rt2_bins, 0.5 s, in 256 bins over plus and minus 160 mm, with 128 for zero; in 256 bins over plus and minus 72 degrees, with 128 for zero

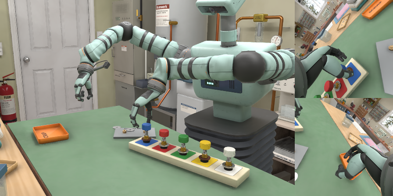R 528 -352 981, -5 17 -98, 96 29 0, 14, tips 15 20 90, 14 58 91, 5 36 63. L 497 -78 947, 0 0 -100, -99 12 0, 42, tips 12 -12 105, 20 -67 105, 6 -67 105. Base. Camera 1191 576 1263, -72 -65 -23, -67 74 0

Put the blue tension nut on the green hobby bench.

0 128 128 128 128 128 128 210 128 128 128 128 128 128 128 128 128 133 144 128 128 128 128 123 128 128 128 128 128 128 128 128 128 128 128 128
